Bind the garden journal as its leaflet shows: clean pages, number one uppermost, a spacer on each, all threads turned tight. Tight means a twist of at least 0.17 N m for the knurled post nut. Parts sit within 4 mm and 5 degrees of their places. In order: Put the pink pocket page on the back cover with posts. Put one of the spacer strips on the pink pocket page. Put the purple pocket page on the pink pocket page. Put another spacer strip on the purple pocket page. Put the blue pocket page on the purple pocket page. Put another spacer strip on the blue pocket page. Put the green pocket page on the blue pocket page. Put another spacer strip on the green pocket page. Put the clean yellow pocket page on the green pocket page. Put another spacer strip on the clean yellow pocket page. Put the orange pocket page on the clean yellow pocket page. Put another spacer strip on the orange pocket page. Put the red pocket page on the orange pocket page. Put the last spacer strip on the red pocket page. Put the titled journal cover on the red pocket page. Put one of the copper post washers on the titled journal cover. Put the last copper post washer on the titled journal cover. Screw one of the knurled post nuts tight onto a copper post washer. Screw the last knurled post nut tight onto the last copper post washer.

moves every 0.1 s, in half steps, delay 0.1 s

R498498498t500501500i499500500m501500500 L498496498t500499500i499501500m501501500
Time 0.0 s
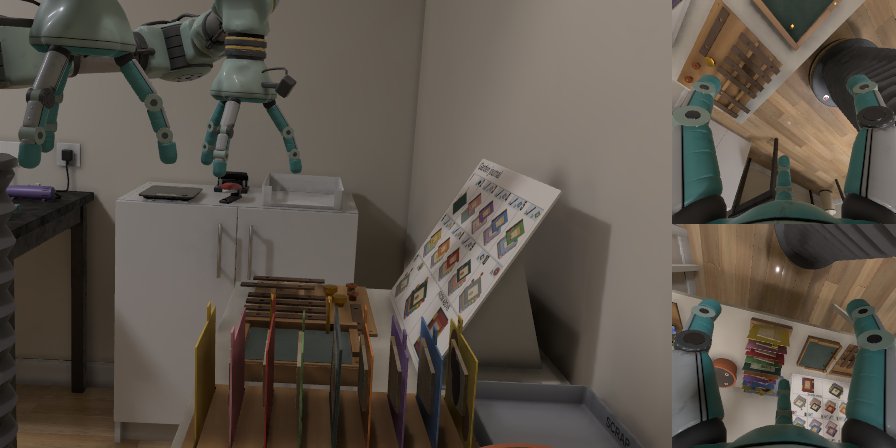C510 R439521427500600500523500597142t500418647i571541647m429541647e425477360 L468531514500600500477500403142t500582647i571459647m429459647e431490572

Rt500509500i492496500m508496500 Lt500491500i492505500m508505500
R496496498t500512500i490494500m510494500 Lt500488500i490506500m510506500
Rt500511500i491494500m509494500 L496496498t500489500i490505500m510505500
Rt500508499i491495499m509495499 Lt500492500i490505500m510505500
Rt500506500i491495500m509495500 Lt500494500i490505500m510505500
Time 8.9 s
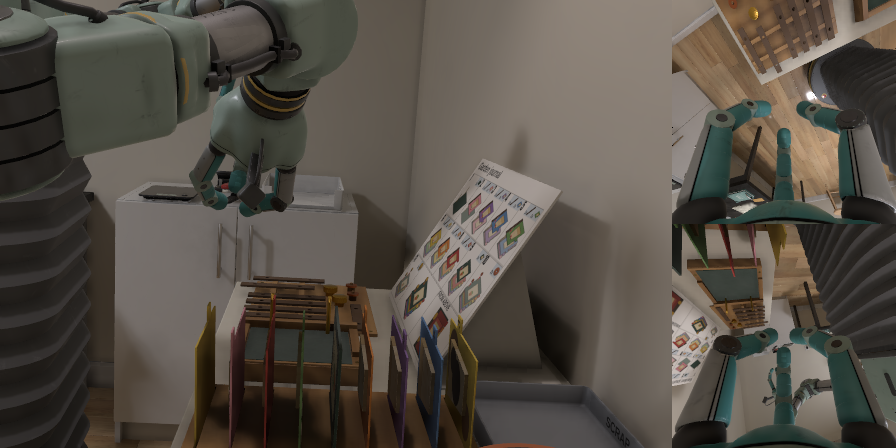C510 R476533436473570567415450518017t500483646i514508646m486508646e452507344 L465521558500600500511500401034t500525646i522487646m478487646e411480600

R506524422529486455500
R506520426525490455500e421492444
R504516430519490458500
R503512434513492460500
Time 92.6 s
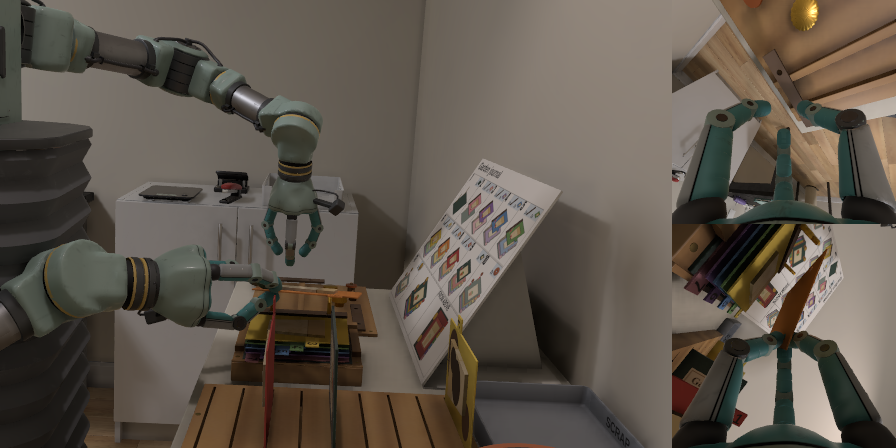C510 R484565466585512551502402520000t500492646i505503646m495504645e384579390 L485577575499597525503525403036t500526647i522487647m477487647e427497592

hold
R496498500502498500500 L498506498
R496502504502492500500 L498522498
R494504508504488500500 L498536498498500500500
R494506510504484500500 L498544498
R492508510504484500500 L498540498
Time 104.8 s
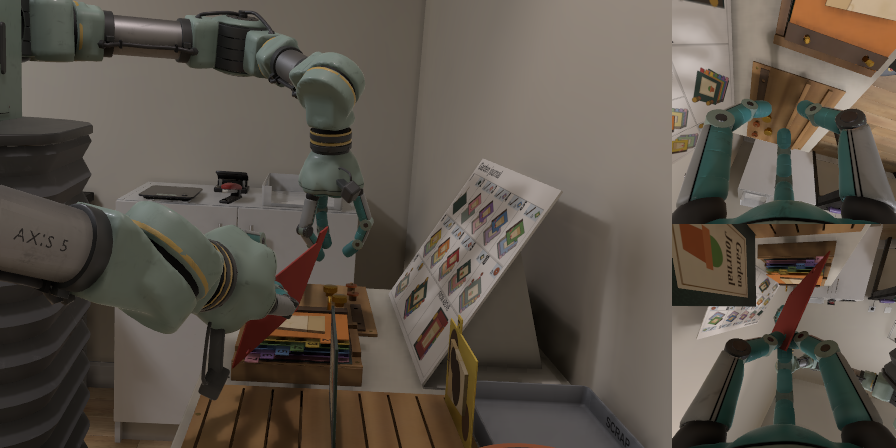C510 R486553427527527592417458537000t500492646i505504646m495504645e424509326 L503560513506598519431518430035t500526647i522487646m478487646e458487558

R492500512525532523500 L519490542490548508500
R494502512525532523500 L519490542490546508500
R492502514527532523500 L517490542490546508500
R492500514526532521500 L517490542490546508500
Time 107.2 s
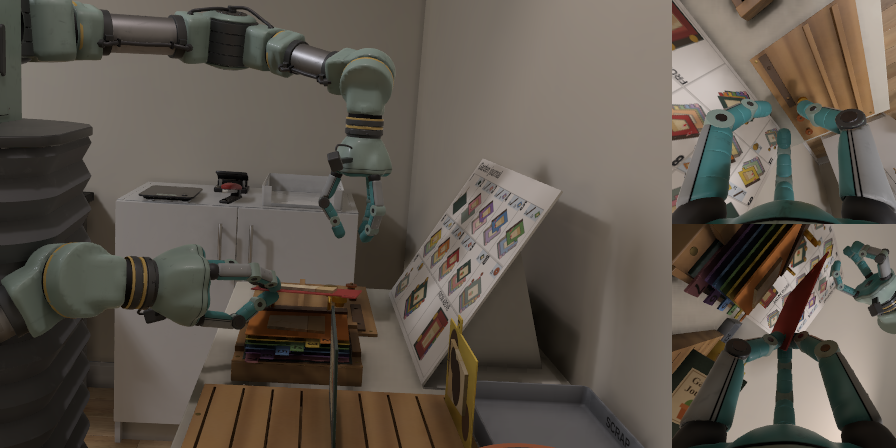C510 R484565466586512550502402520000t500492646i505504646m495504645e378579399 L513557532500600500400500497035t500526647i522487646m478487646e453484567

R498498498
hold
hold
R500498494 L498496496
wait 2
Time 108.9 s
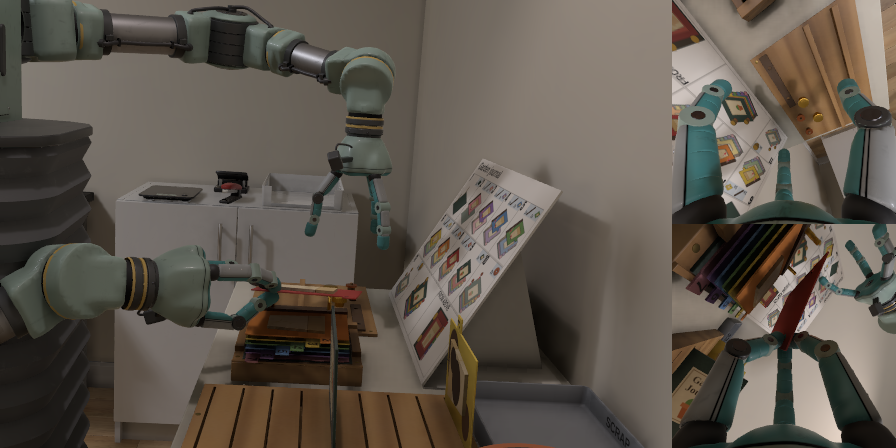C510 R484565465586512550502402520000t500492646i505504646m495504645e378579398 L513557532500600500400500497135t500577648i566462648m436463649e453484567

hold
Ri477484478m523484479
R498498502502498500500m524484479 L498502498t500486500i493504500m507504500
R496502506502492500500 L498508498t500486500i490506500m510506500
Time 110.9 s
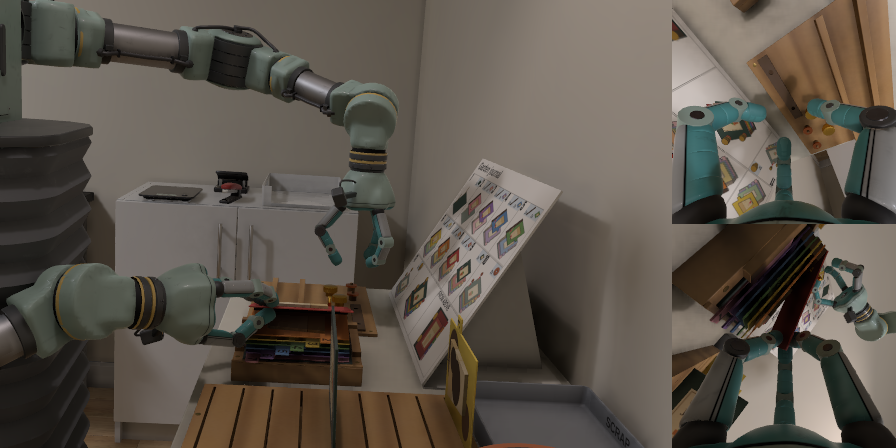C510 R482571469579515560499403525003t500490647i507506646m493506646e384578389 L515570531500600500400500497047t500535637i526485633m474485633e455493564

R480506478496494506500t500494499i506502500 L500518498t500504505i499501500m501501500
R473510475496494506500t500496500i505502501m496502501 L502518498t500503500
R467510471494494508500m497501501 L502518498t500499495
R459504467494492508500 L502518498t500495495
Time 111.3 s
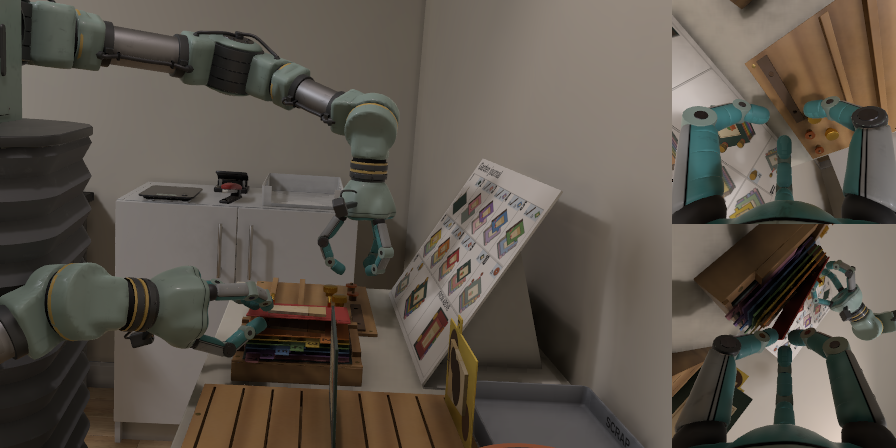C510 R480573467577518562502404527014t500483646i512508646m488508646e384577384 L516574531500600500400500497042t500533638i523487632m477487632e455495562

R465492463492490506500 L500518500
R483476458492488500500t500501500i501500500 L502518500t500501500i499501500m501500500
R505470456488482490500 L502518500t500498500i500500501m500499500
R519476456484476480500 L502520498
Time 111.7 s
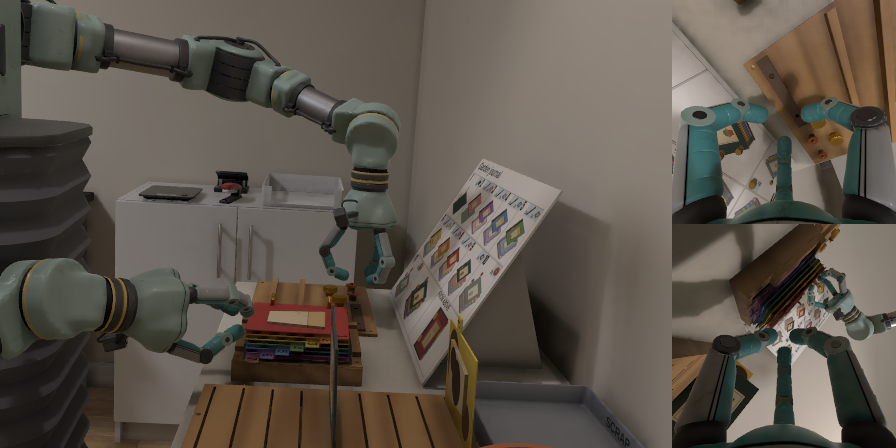C510 R474572461572524565503405531016t500483646i514508646m487508646e384573373 L516578531500600500400500497040t500529633i524486632m476487632e456498561

R525486455481470476500 L502518498
R523488459479468474500 L502518498
R521486462479468472500 L500512500i500500499
R517484464479468472500 L498508500
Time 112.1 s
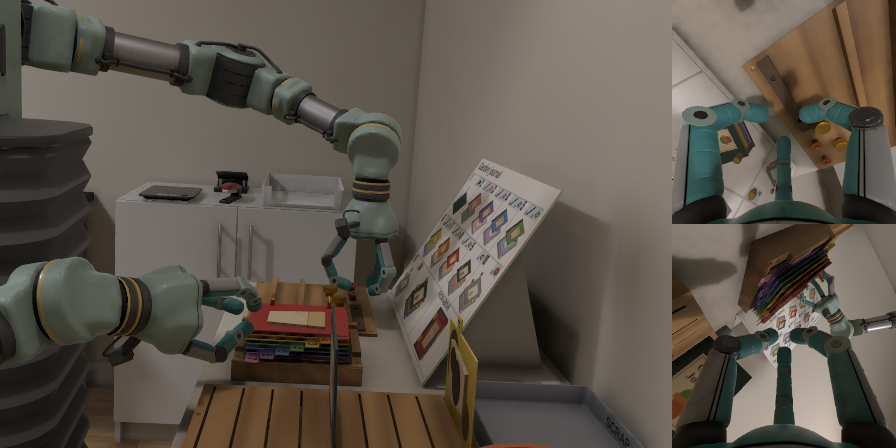C510 R478569453564523573486409540016t500484646i514508646m487508646e397563354 L517582531500600500400500497039t500527633i524486633m476486632e456500560

R517484466479468472500
R517482466479466472500
R517482466479466472500
R519482464477466473500
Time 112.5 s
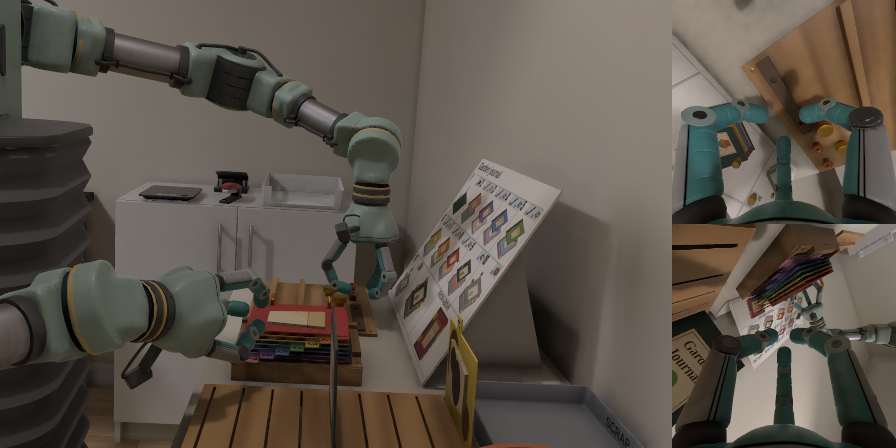C510 R481567448553523582464419546016t500484646i514508646m487508646e412546341 L517583531500600500400500497039t500527633i524486632m476486632e456501559

R519484464477468475500
R519484464477468475500
R517482466479468474500
R517482466479468472500
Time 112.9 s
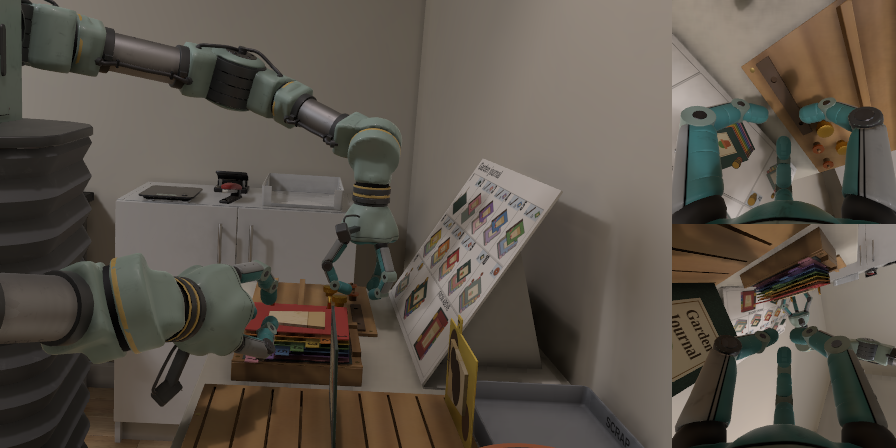C510 R484565442540526588442433546016t500484646i514508646m487508646e426525333 L517583531500600500400500497039t500527633i524486632m476486632e456501559

R517482466479466472500e554410501
R517484466477466473500e546420505
R515484468477466475500e542428509
R515484468477466475500
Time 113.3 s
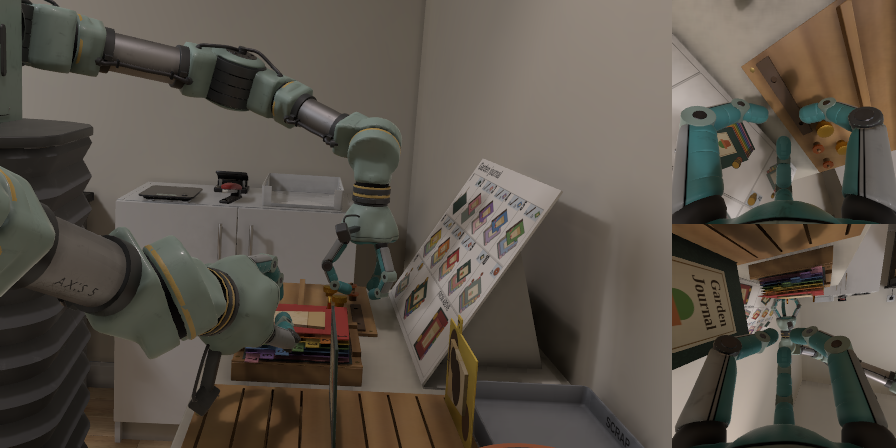C510 R487562436527531591424449540016t500484646i514508646m487508646e435509332 L517583531500600500400500497039t500527633i524486632m476486632e456501560

R517482470477466475500
R517482470477468473500
R519480470477468473500
R519480468477468473500
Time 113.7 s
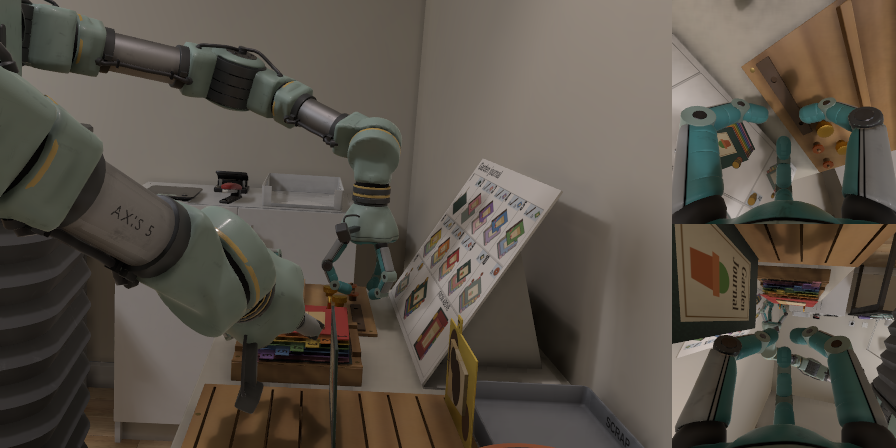C510 R490560430515540590410467529016t500484646i514508646m487508646e440498333 L517583531500600500400500497039t500527633i524486632m476486632e456501560

R525476465477466473500
R533468459479466474500
R547458451479468474500
R561448443479468474500
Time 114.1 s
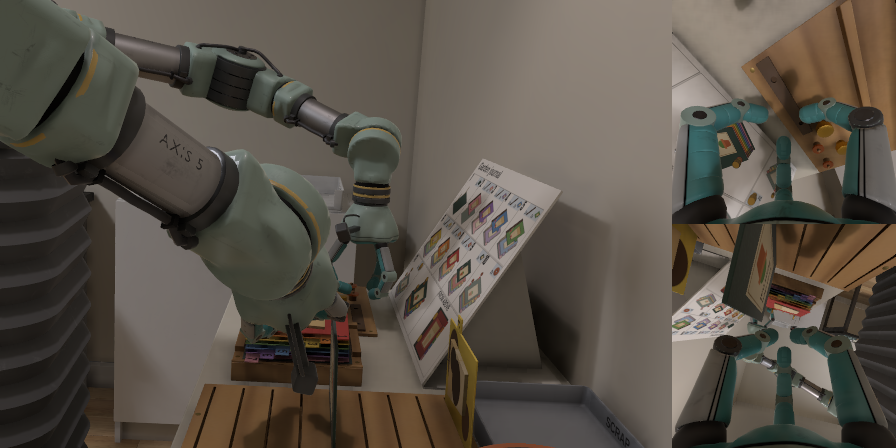C510 R494557423505550586402485514016t500484646i514508646m487508646e444491335 L517583531500600500400500497039t500527633i524486632m476486632e456501560

R557460449482474478500
R541488465488482484500
R520510482494490492500
R508516492
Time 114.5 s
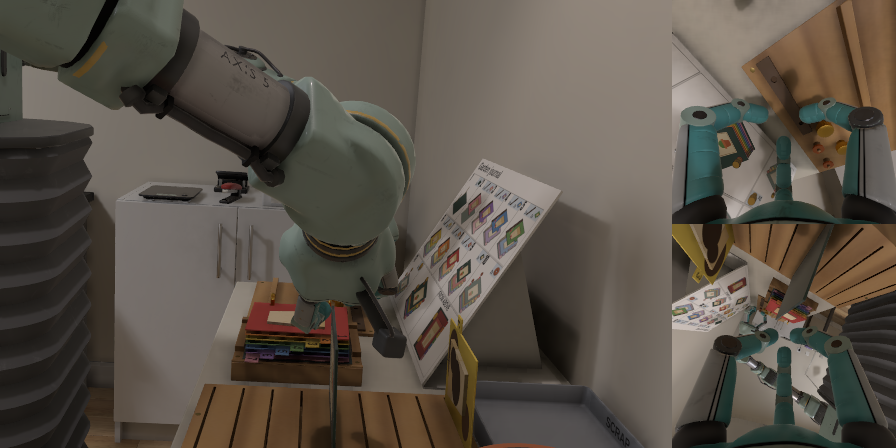C510 R504551414498559581400499499016t500484646i514508646m487508646e447485338 L517583531500600500400500497039t500527633i524486632m476486632e456501560

R502508498
hold
hold
hold
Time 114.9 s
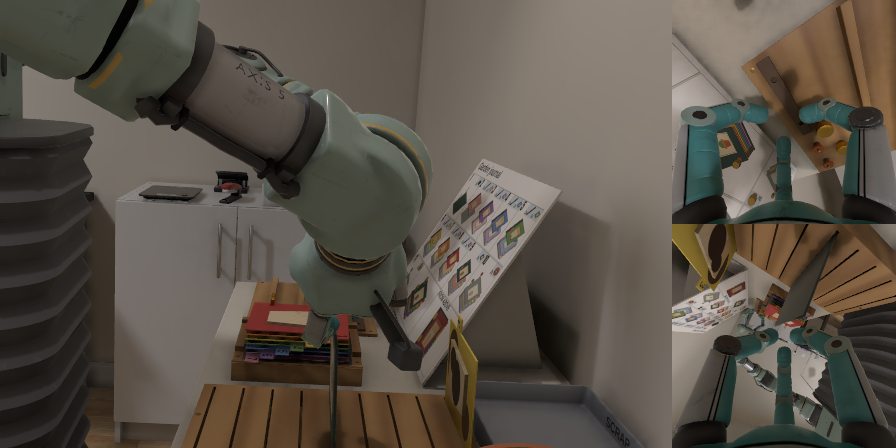C510 R505553413498560580400500497016t500484646i514508646m487508646e449486339 L517583531500600500400500497039t500527633i524486632m476486632e456501560

hold
hold
R496496504 L496498502
R496496506 L496498504
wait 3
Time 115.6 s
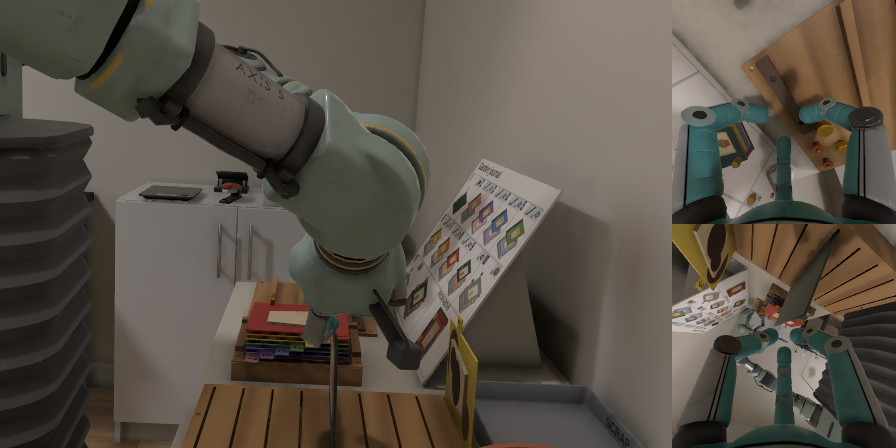C510 R505553413498560580400500497016t500484646i514508646m487508646e449486339 L517583531500600500400500497039t500527633i524486632m476486632e456501560

L496520502
L496540502500500498500
L496554502
L498546502
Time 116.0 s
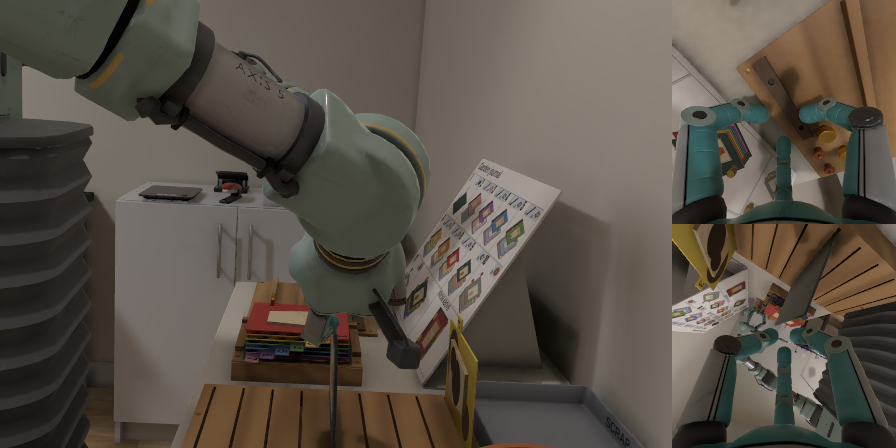C510 R505553414498560580400500497016t500484646i514508646m487508646e449486339 L517588532500600500400500497039t500527633i524486632m476486632e456503559

L496530502
hold
hold
hold
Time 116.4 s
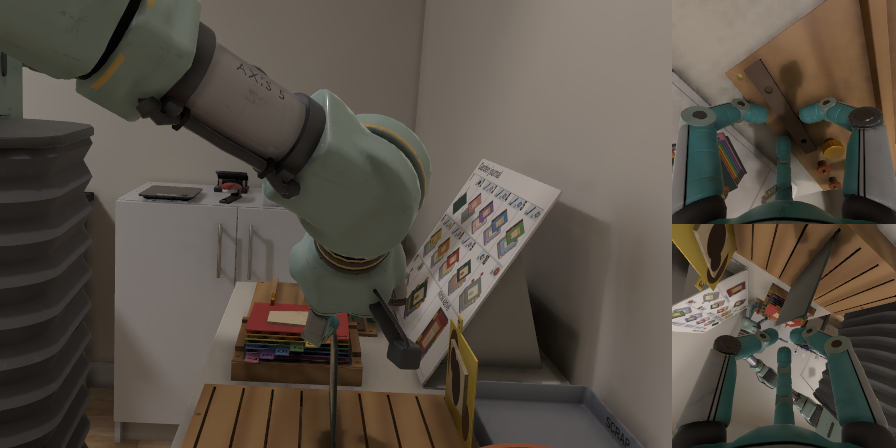C510 R505553414498560580400500497016t500484646i514508646m487508646e449486339 L517593532500600500400500497039t500527633i524486632m476486632e456507558

hold
L498498502
L498500502
hold
L496500500
L496500500
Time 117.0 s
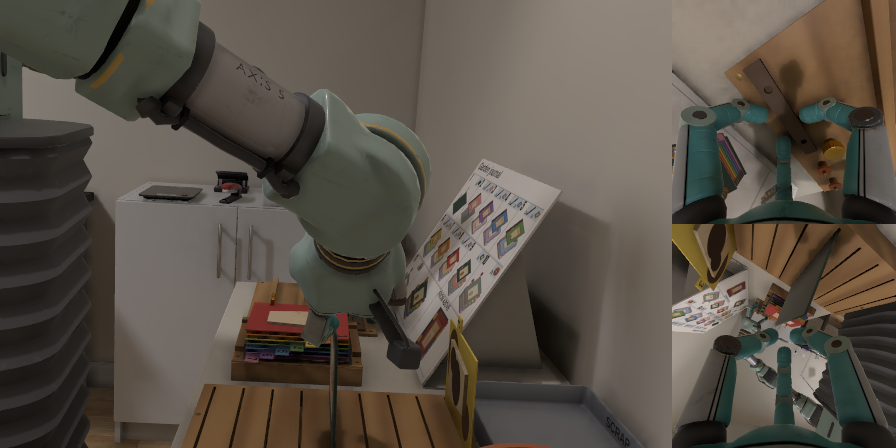C510 R505553414498560580400500497016t500484646i514508646m487508646e449486339 L517593532500600500400500497039t500527633i524486632m476486632e456507558

L496502500t500496499i497502500m503502500
Lt500495499i496502500m504503500
Lt500496500
Lt500497500i496502500m504502500
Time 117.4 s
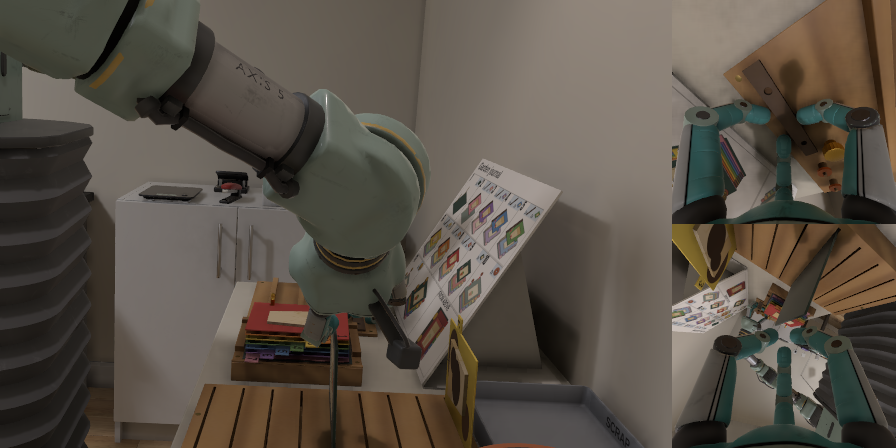C510 R505553414498560580400500497016t500484646i514508646m487508646e449486339 L517594532501600500400501497032t500523632i521488632m479488632e456508558

Li496502500m504502500
Lt500498500m504502500
L498500502t500497500i496502500m504502500
Lt500497501i496502501m504502501
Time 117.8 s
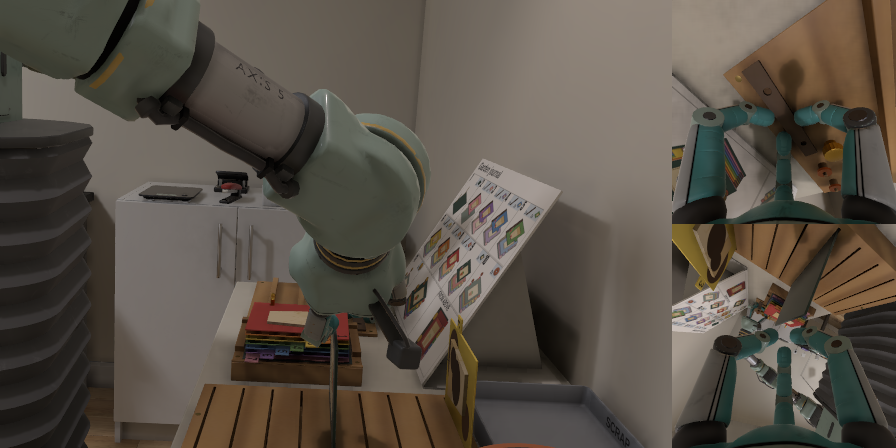C510 R505553414498560580400500497016t500484646i514508646m487508646e449486339 L517594532501600500400501497024t500521632i517490632m483490632e456508558

Lt500502500m504503500
Lt500502500i496503500m499500500
Li495503500
Li496503500
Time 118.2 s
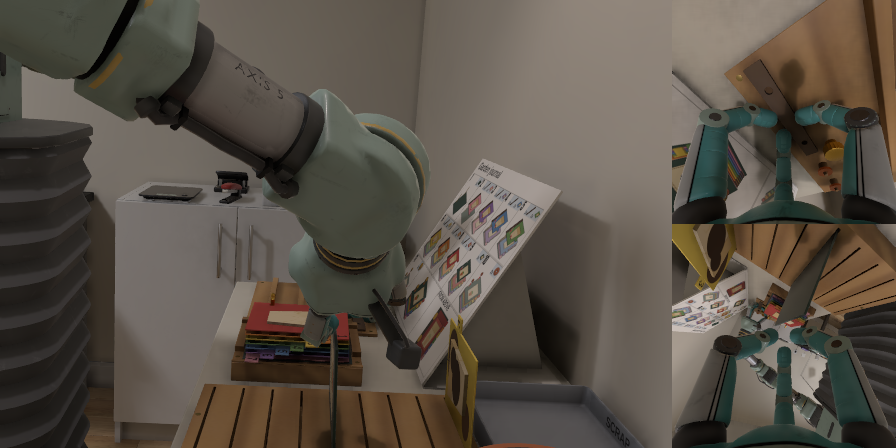C510 R505553413498560580400500497016t500484646i514508646m487508646e449486339 L517594532501600500400501497021t500522632i514492633m485491633e456508557

Li496503500
L494500502i496503500
Li496503500
Li496504500
Li495504499
Li495504499
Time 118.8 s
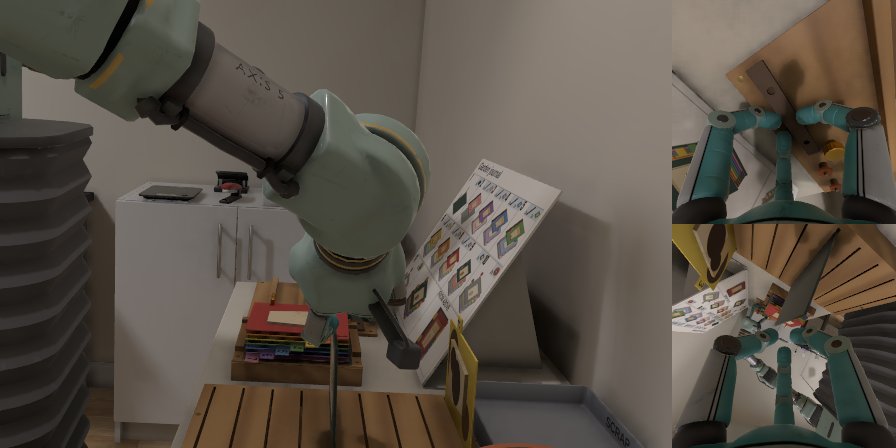C510 R505553414498560580400500497016t500484646i514508646m487508646e449486339 L517593531501600500400501497020t500523633i509493634m484490633e456507558

L496500504i495504499
Lt500496499i498503498m502502499
Lt500494498i496504495m505503497
hold
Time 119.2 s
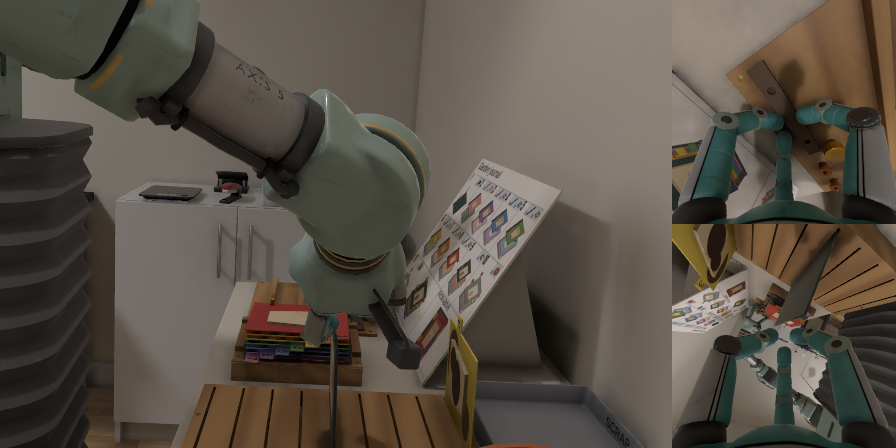C510 R505553413498560580400500497016t500484646i514508646m487508646e449486339 L517593532501600500400501497018t500523633i507494634m484491632e456507558

hold
hold
hold
L498490502
L498482502
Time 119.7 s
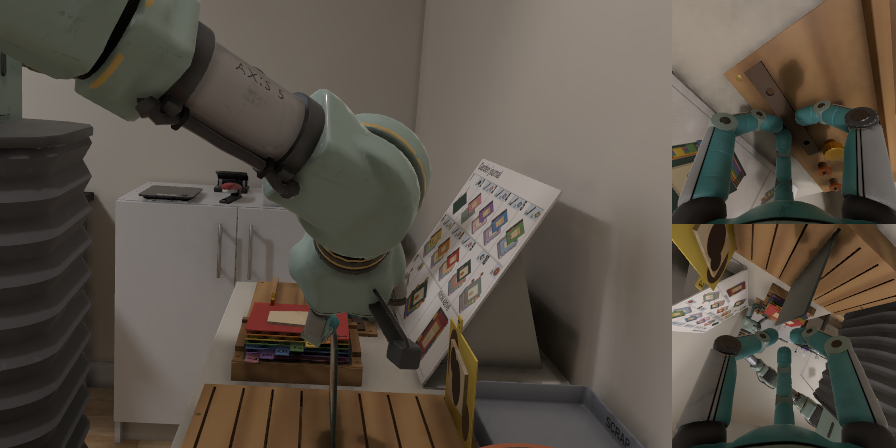C510 R505553414498560580400500497016t500484646i514508646m487508646e449486339 L517593532500600500400500497015t500522632i505493632m488492630e456507558

L498472502498498500500
L496466500
L494454498498490500500
L494446496498482502500
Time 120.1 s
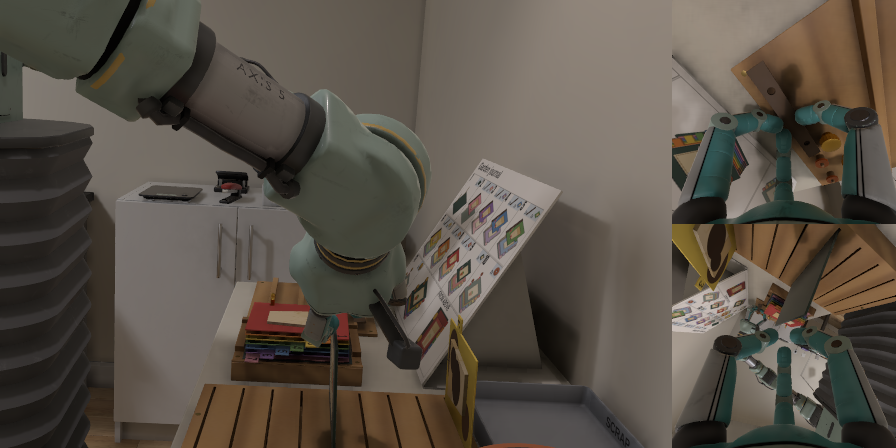C510 R505553414498560580400500497016t500484646i514508646m487508646e449486339 L517589532500600499400500496014t500522633i505493632m488493630e456505559

L492440494498470502500
L490442490498462504500
L490442488496458504500
L490444488496456504500
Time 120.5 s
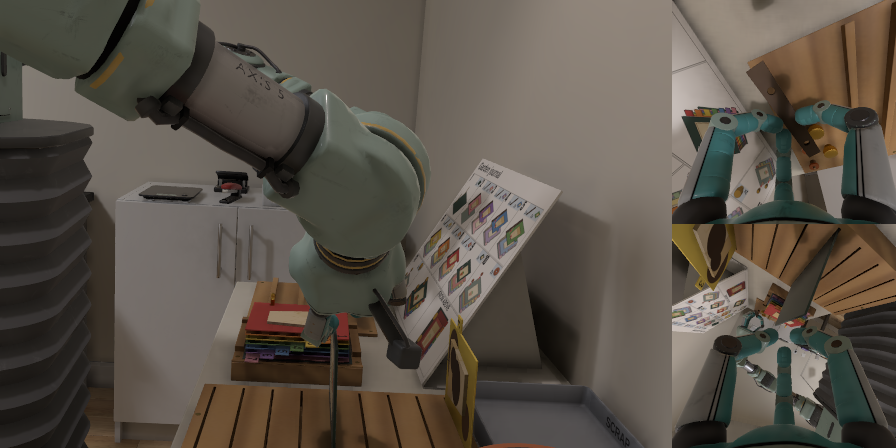C510 R505553414498560580400500497016t500484646i514508646m487508646e449486339 L516580530499600498402499478014t500522633i505493632m488493630e455500561

L488448488496456502500
L486454484498456502500
L481464476498458502500
L475476469496458504500
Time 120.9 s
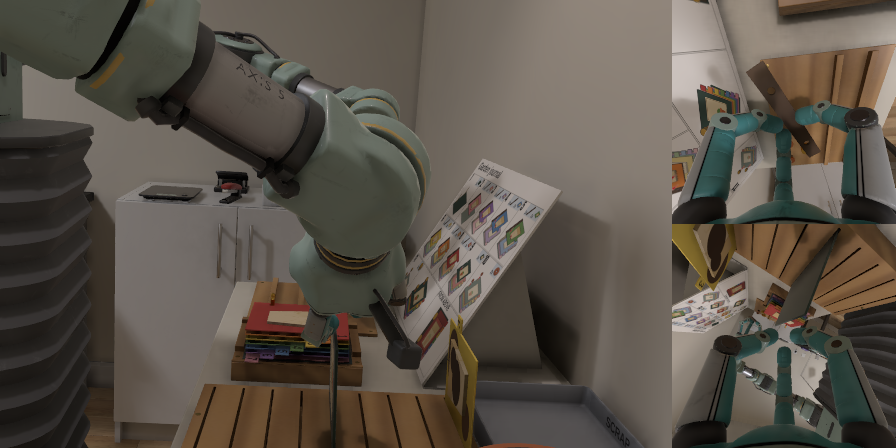C510 R505553414498560580400500497016t500484646i514508646m487508646e449486339 L514571528498600496411497454014t500522633i505493632m488493630e455495563

L471488465496458504500
L469494461496456504500
L469498459498456502500
L469498457498456502500
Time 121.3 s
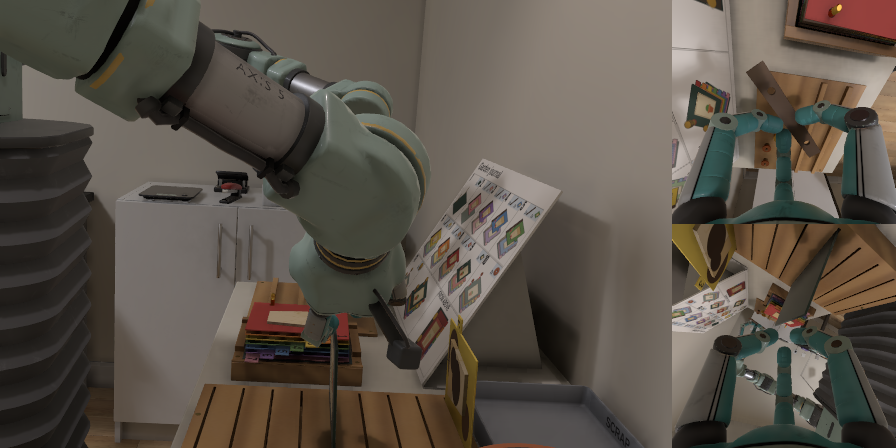C510 R505553414498560580400500497016t500484646i514508646m487508646e449486339 L510569521498600494426494433014t500522633i505493632m488493630e454494564

L467498457496458502500
L467498457496458504500
L467498459496456504500
L469498459496456504500
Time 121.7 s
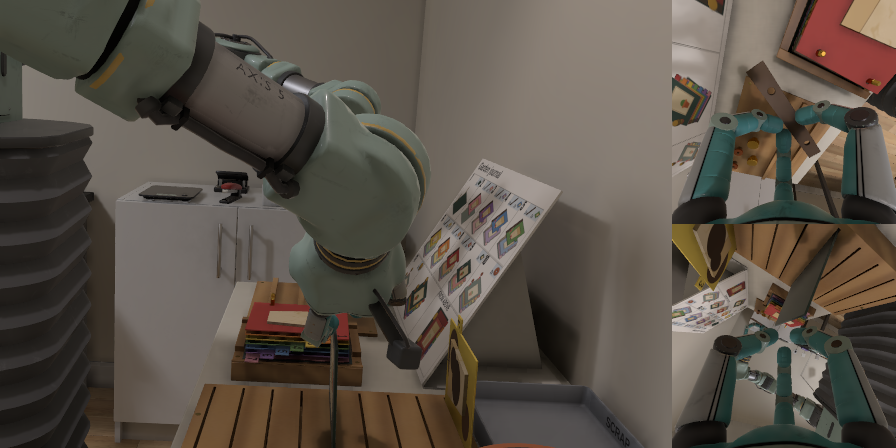C510 R505553414498560580400500497016t500484646i514508646m487508646e449486339 L505569513498600492446492416014t500522633i505493632m488493630e454496565

L469496457496456502500
L469496457496458502500
L467498457498458502500
L467498459498456502500
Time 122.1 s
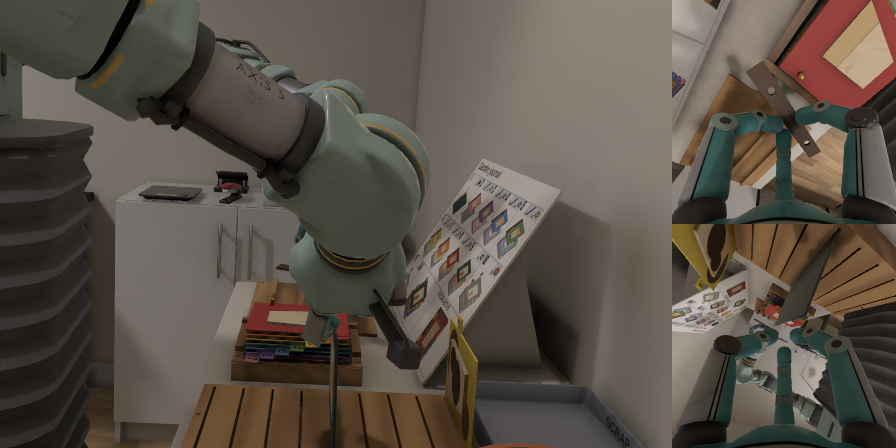C510 R505553414498560580400500497016t500484646i514508646m487508646e449486339 L500569506499599489470489405014t500522633i505493632m488493630e454498564

L467498459496456504500e504526488
L469500461496458504500e502528490
L477506469496468502500
L482516478498478502500
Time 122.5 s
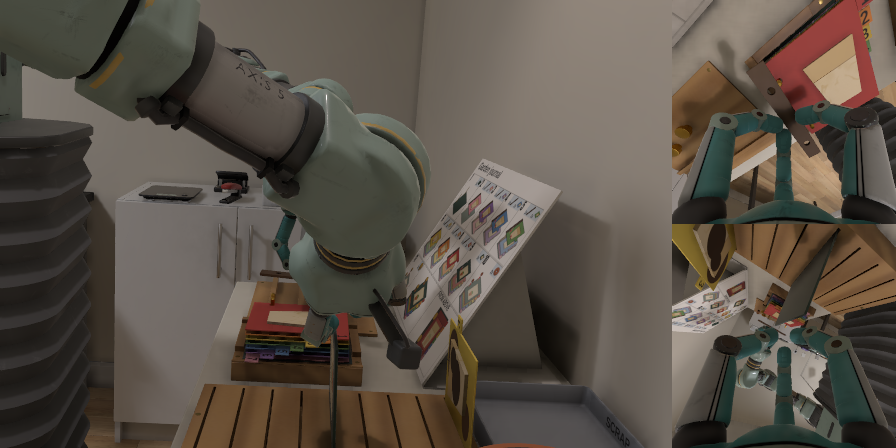C510 R505553413498560580400500497016t500484646i514508646m487508646e449486339 L495570498500599487495487401014t500522633i505493632m488493630e454502563

L490516490500488500500
hold
L496504498
hold
